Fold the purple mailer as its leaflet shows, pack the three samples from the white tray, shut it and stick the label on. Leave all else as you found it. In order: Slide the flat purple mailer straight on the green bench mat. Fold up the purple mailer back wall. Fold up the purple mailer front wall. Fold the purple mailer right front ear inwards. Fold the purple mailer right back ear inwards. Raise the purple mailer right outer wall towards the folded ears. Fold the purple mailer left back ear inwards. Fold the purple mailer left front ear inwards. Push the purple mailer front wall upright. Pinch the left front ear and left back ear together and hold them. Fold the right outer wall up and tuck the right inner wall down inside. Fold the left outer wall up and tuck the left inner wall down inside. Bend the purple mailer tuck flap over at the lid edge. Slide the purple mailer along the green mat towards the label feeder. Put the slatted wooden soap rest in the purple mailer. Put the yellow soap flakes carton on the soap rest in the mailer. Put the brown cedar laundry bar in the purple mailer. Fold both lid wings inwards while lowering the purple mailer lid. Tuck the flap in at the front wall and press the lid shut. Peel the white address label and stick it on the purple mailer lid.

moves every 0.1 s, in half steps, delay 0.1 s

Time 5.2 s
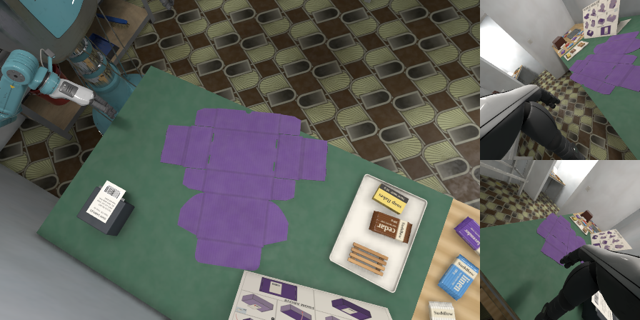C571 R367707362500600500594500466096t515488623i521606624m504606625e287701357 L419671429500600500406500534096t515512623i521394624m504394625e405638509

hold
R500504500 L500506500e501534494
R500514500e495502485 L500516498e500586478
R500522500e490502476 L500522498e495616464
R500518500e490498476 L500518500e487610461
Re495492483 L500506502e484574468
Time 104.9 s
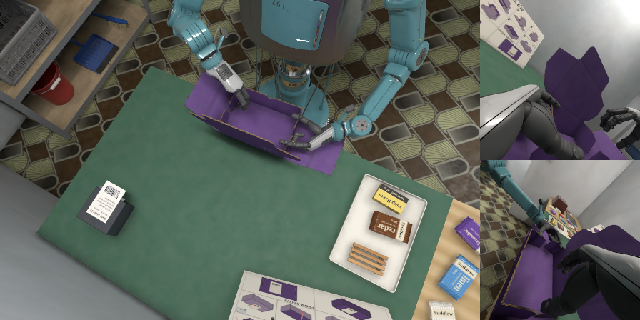C571 R476713372508599492565489425066t515506625i521587626m504588625e432706445 L520726346410498543543503590058t516504624i516405626m506457574e615715404

R402486554490484490500t500511500i500493500e454472593 Li498500500
R402488554490484488500t500496500i500501500e462466588
R402494552489484486500e476470583 Li498501500
R403506550487482483500e493482570
R408520543484482479500 Li498501500
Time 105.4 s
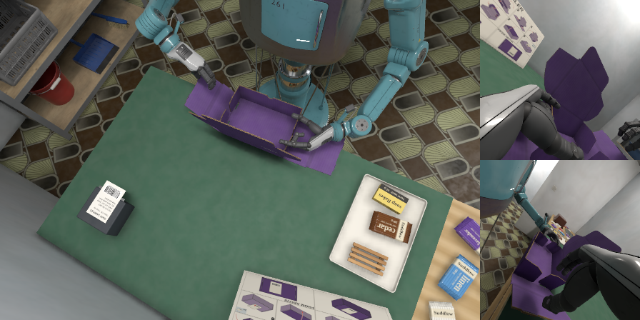C571 R450710386521596482573472438056t515511625i521582626m504583625e422699470 L520726346410498543543503590058t516504624i516405626m506457574e615715404

R418534535483484474500 Lt497501499
R425544528481486472500 Li499501500
R430550523481486470500 Li498501500
R448562514483486470500
R475578501485484475500 Lt496502499
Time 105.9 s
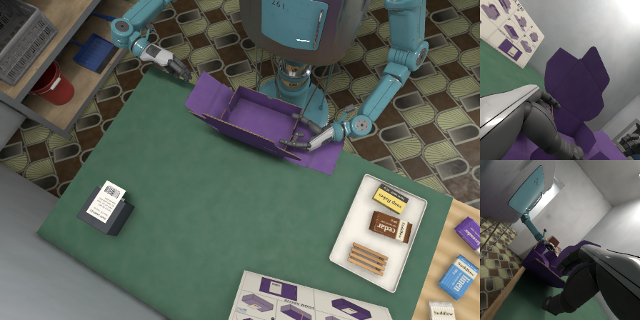C571 R430719394547583470570445455058t515510625i521583626m504583625e424700477 L520726346410498543542503590057t516504624i515407626m506457574e615715404

R500582492490486480500
R513570486494488487500
R514546489497492493500 Li499499500
R507520493
hold
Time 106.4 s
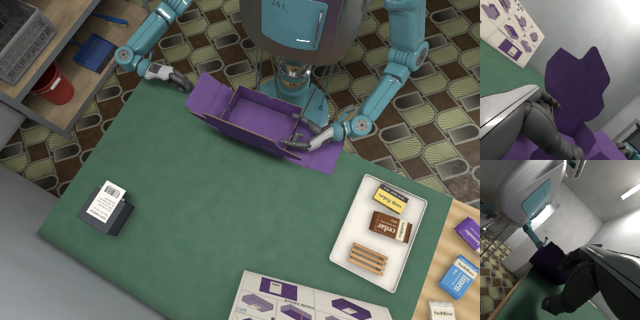C571 R431735393561573469565431467058t515510625i521583626m504583625e428705465 L519726346410498543543503590057t517504623i515407627m506457574e615715404

Li499499500
Li499499499
Li499498499
hold
hold
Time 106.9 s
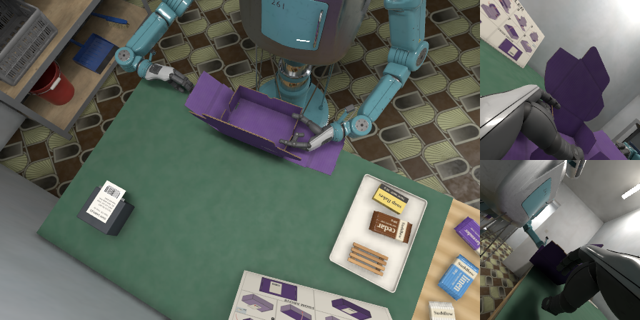C571 R431735393561573469565432467058t515510625i521583626m504583625e428705465 L519726346410498543543503590058t517504623i516406626m506457574e615715404

Lt497501500
hold
Li498499500
hold
Li498500500
hold
Lt497501499
Lt498501499
hold
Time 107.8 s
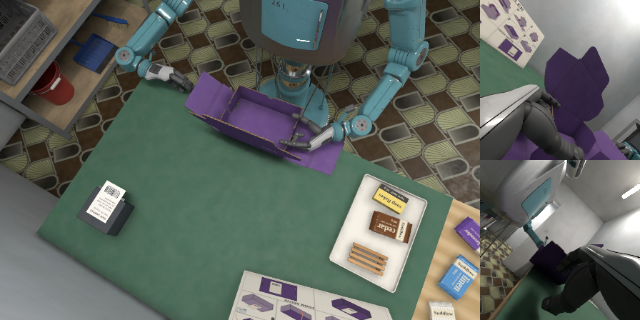C571 R431735393561573469565432467058t515510625i521583626m504583625e428705465 L520726346410498543543503590059t517504623i516405626m506457574e615715404

hold
Lt497501500i498499499
hold
hold
hold
hold
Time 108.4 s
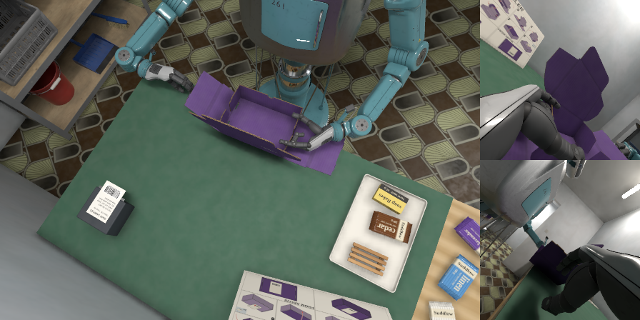C571 R431735393561573469565432467058t515510625i521583626m504583625e428705465 L520726346410498543543503590059t518505623i516405626m506457574e615715404

Li498500500
hold
Li498501500
hold
Li498501500
Li498501500
hold
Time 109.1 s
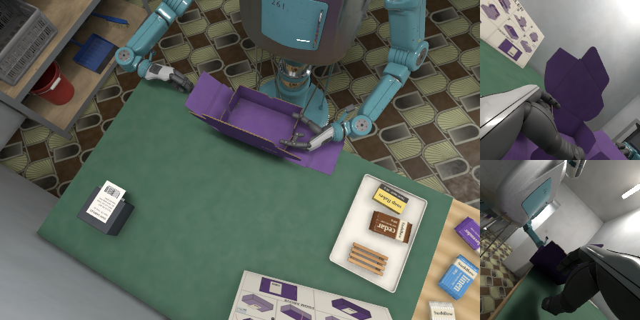C571 R431735393561573469565432467058t515510625i521583626m504583625e428705465 L520726346410498543543503590058t518505623i516406626m506457574e615715404

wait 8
Lt497501500
Li498499500
hold
hold
hold
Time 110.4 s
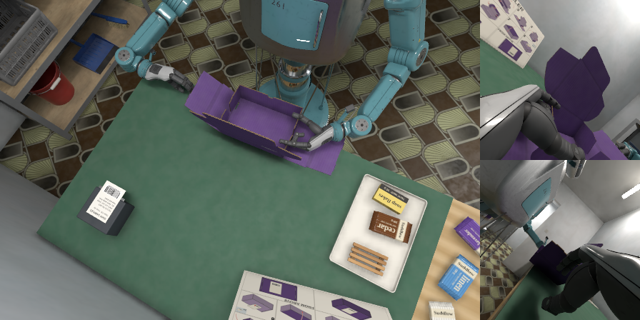C571 R431735393561573469565432467058t515510625i521583626m504583625e428705465 L520726346410498543543503590059t518506623i515406627m506457574e615715404

R518500489 Li498499499
R537500477498500498500
R546492472499500496500 Li499498499
R548482471497500495500 Li499497499
R548470475497500495500
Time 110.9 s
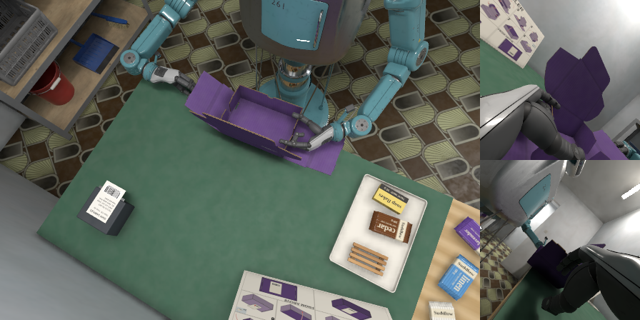C571 R437734389562572469564431467058t515510625i521583626m504583625e431707464 L520726346410498543543503590059t518506623i515406626m506457574e615715404

R547462477497500493500
R547462479494500489500 Li498500500
R549468477491500482500
R547474477490498480500 Li498501500
R545480476490496480500m500501500 Li498501500
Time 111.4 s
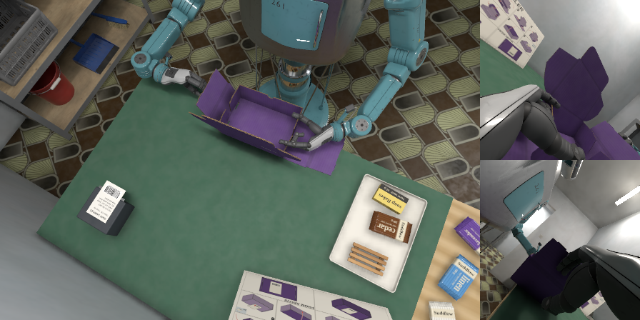C571 R450725382568565466558424471057t515510625i521583626m504583625e436711463 L520726346410498543543503590060t518506623i516404626m506457574e615715404

R543488478490496480500 Li498501500
R541492479492496480500 Li498501500
R538496481493498484500
R532498484496500489500i500501500
R518500491497500495500
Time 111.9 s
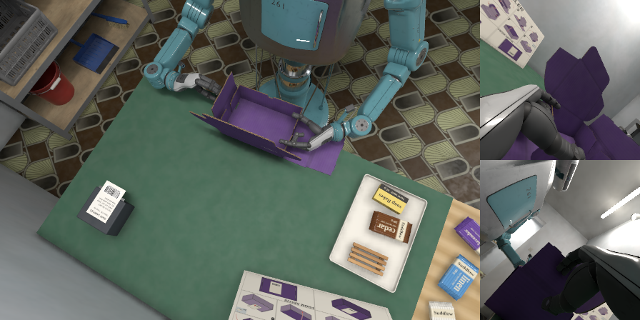C571 R462721377579549463545413479058t515510625i521582626m504583625e444715457 L520726346410498543543503590059t518506623i516406626m506457574e615715404

Ri500502500
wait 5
Ri501501499
Lt498500500
Li498499500
Ri500501500
Lt498500499
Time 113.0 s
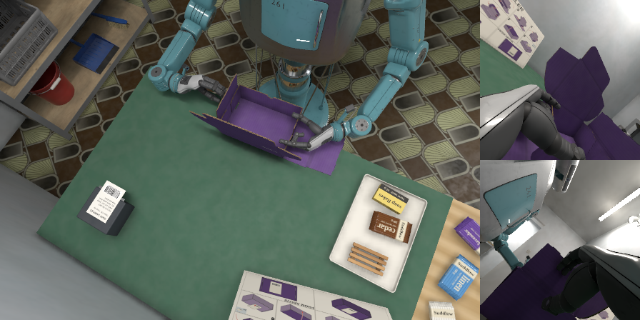C571 R464721376580547463543412480058t515510625i522583625m504583625e446715457 L520726346410498543543503590059t518506623i516406626m506457574e615715404

hold
Ri500501501 Li498499499
Lt497501500i498498499
hold
Ri499500500 Li498497499
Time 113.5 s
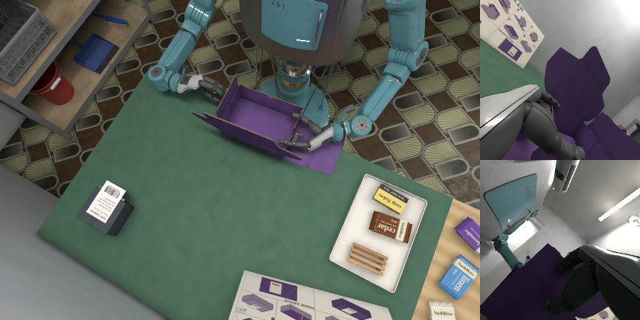C571 R464721376580547463543412480059t515510625i522584625m504583625e445715457 L520726346410498543543503590059t518505623i515406626m506457574e615715404

hold
hold
hold
Li498500500
hold
hold
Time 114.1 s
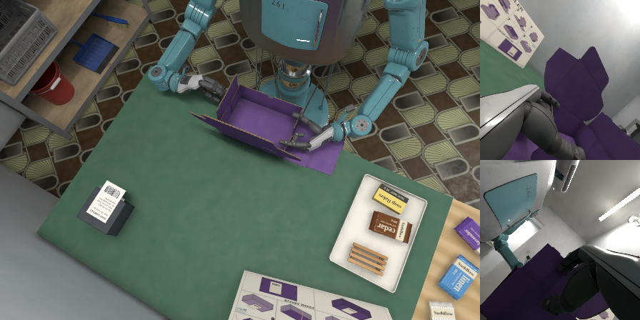C571 R464721376580547463543412480058t515510625i521584625m504583625e445715457 L520726346410498543543503590060t518506623i515404626m506457574e615715404

hold
hold
hold
Ri501500500
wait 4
Lt497500500i499499499
hold
hold
Ri499500500
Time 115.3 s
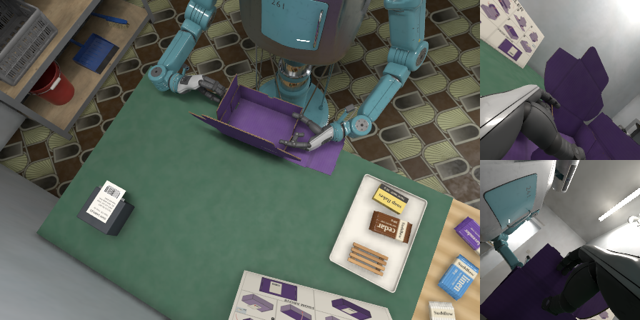C571 R464721376580547463543412480058t515510625i522583625m504583625e446715457 L520726346410498543543503590060t518506623i516404626m506457574e615715404

hold
Li498500500
Li498501500
Li498502500
Li498502500
Li498502500
hold
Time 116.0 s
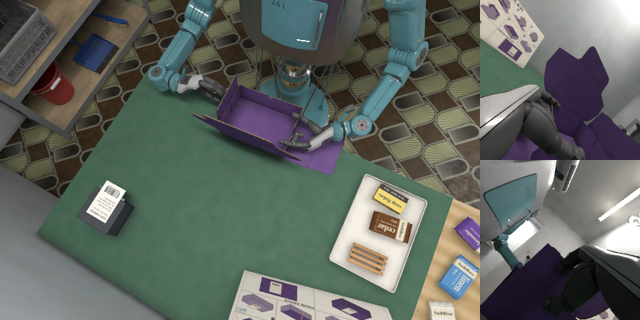C571 R464721376580547463543412480058t515510625i521583625m504583625e445715457 L520726346410498543543503590059t518505623i516406626m506457574e615715404

L500508498502500498500t496496502i498505502
Ri501500500 L502514498507500497500t495496502
L502514500
L502512500t496498500i497500500
Li497496499
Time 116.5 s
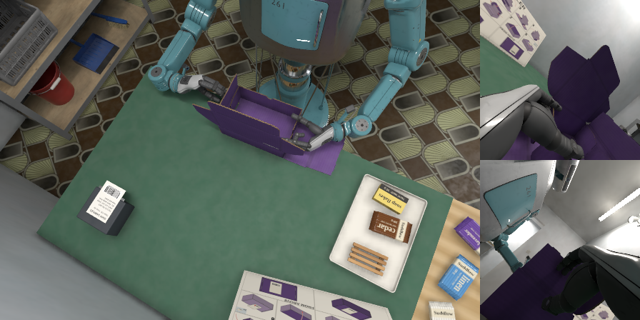C571 R464721376580547463543412480058t515510625i521583625m504583625e445715457 L520727346410498543543501590052t517502625i516413628m506457574e615714404

Lt498500500i499491498
Lt498497501i499494499m500500498
L500510498505500497500t498498501i499495499
L502510500507500497500t498503499i499493498m500500499
Ri499501499 L502510500507500497500t498508498i498489497m500500501
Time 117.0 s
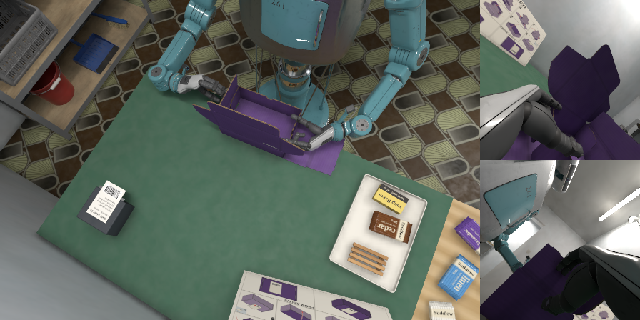C571 R464721376580547463543412480058t515510625i522583625m504583625e445715457 L520727347410498543543500590051t517499626i517410628m506456572e615714404

Lt498509498i497489497m500500502
Ri499501500 Lt497509498i497487496
Lt496506498i496488496
Lt496504498i496490496
Lt495503499
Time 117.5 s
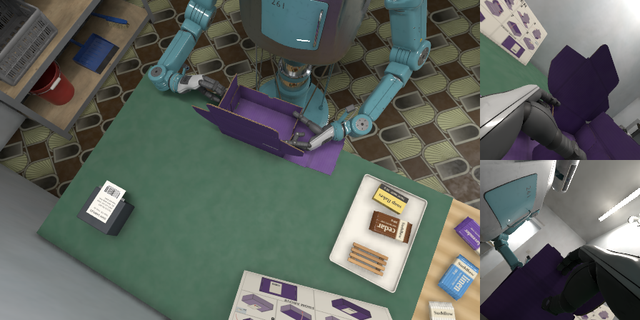C571 R464721376580547463543412480058t515510625i521583625m504583625e445715457 L520727347410498543543499590066t518509624i518399626m506456574e616714404

Li495494497
Ri501501500 Lt494502499
Lt494498500i494497498
L502512498505500497500t497495501i497502500
L502512498507500497500t498484503i498514503m500500498
L502512500507500497500t498473503i498523503m500500497
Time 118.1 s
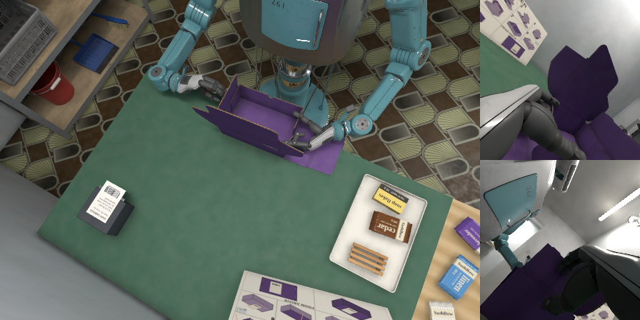C571 R464721376580547463543412480058t515510625i521584625m504583625e445715457 L520727347410498543543498590065t517508624i518400626m506456574e616714403

Lt499472502i499523501m500500497
Ri500500501 Lt499481500m500500497
L500506500t499490499i499506498m500500497
Lt498505499i498492498m500500497
Ri499500500 L500504500t498514499i498483498m500500497
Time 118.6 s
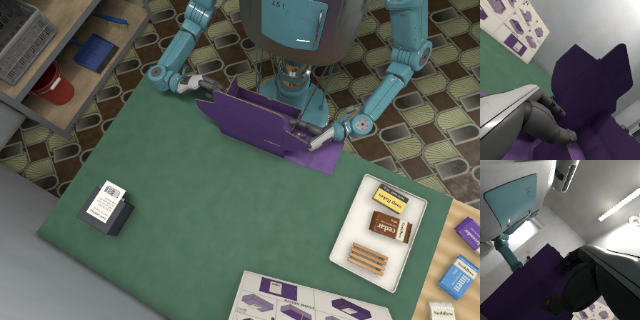C571 R464721376580547463543412480058t515510625i522584626m504583625e445715457 L520728347410498543543496590019t517478627i517431629m506456570e617714403

L502502502t498517499i498478499m500500497
L504504503500498500500t498515499i498482499m500500497
Ri500500499 L503504505t497512499i498487499m500499498
Lt496509499i498491499m500499500
Lt495507499i498493499m500500502
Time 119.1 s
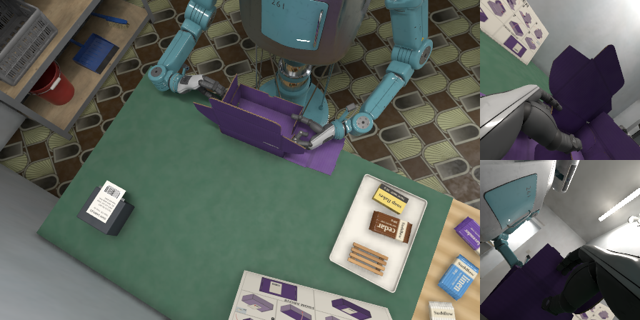C571 R464721376580547463543412480058t515510625i521583626m504583625e445715457 L521727348409498542542497591046t520494626i517411627m506456565e617713404

Lt495506499m500501503
Lm500501504
Li499496499
Lt494498499i498503499m500500503
Lt495487499i499514499m500500501
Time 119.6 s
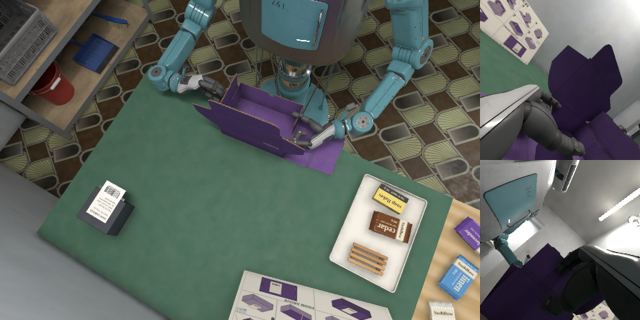C571 R464721376580547463543412480058t515510625i521583625m504583625e445715457 L521726348409498542542497591053t521500625i517406627m506457569e618713404

L500510498500500500500t495487499m500500499
Lm500500497
L500508498498500500500
L500506498t495501500i498498500
L498506498t495503500i498497500
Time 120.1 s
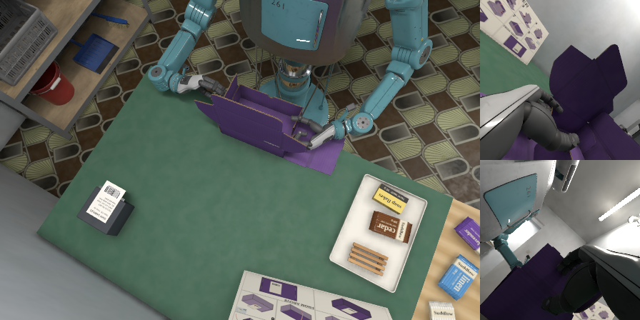C571 R464721376580547463543412480058t515510625i521583625m504583625e445715457 L521727348409498542542497591032t520486624i517421626m506457568e617714405

Ri501501501 L499508496500500502500i498496500m500500501
L499508496498500502500t496504500m500500502
Lm500500503
L500510498
L500510498500500500500i499497499m500500502
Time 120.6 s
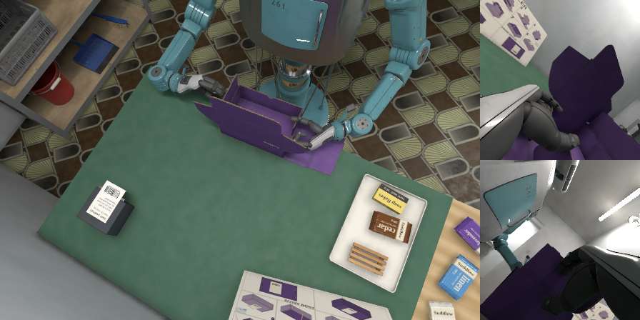C571 R464721376580547463543412480058t515510625i522584626m504583625e445715457 L520727347409498542542500591034t519487625i516419626m506457570e616714404

hold
Lm500500501
Ri499500499 Lt495503500i498496500m500500501
hold
R509502494
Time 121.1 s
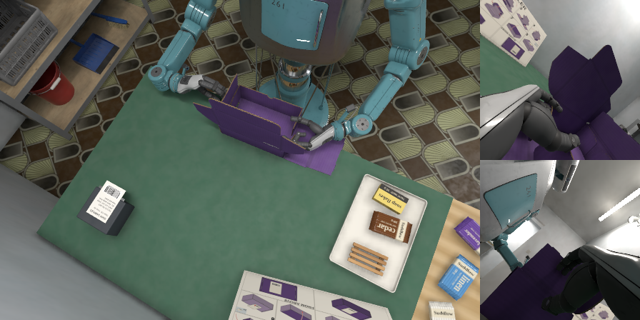C571 R464721376580547463543412480058t515510625i522584626m504583625e445715457 L520727347409498542542501591035t520488625i517419626m506457572e615714405

R521504488502500500500 Lm500500501
R528504483
R528504481502500502500
R526504483502500509500
R523504486507500516500
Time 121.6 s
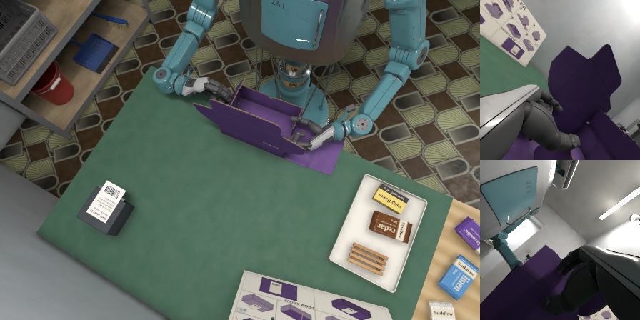C571 R469721373580548463543412480058t515510625i521583625m505583625e448716455 L520727347409498542542501591036t520488625i517418626m506457573e615714405

R518502489510502522500
R514502490513500527500
R514504492515500529500m499502501
R511504494513500529500
R511504494513500527500
